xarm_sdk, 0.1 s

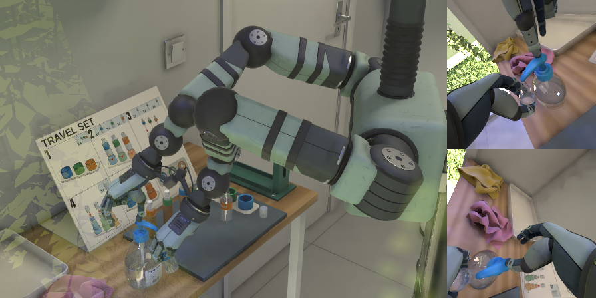R 587 80 178, 0 1 -100, 92 39 0, 44, tips 13 11 104, 20 68 105, 5 68 105, -9 34 55. L 500 83 107, 25 -28 -93, -50 -86 12, 25, tips 14 -21 104, 20 -59 105, 5 -59 105, -8 -36 47. Base. Camera 162 1129 953, 17 -86 -48, -98 -19 0
right.set_servo_cartesian([586.7, 80.4, 177.8, 179.8, -0.5, 112.7])
right.set_gripper_position(463)
right.move_thumb(13.0, 11.3, 104.1)
right.move_index(20.1, 67.9, 105.1)
right.move_middle(5.1, 67.7, 105.3)
right.move_ring(-8.6, 34.3, 55.4)
left.set_servo_cartesian([500.0, 83.2, 107.3, 172.6, -20.8, -27.3])
left.set_gripper_position(266)
left.move_thumb(13.5, -21.1, 104.1)
left.move_index(20.2, -59.4, 105.3)
left.move_middle(4.6, -58.6, 105.4)
left.move_ring(-8.2, -35.8, 46.7)
base.move(0.0, 0.0, 0.0)

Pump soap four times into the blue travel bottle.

right.set_servo_cartesian([585.9, 79.1, 155.3, 180.0, -0.4, 112.8])
right.set_gripper_position(471)
right.move_thumb(12.4, 10.3, 104.1)
right.move_index(19.7, 67.4, 105.5)
right.move_middle(5.1, 67.9, 105.3)
right.move_ring(-8.6, 34.5, 55.5)
left.set_servo_cartesian([500.6, 83.2, 106.4, 172.5, -20.7, -27.3])
left.set_gripper_position(110)
left.move_thumb(14.6, -31.1, 102.0)
left.move_index(18.8, -53.3, 104.0)
left.move_middle(4.4, -54.8, 104.4)
left.move_ring(-8.2, -35.8, 46.6)
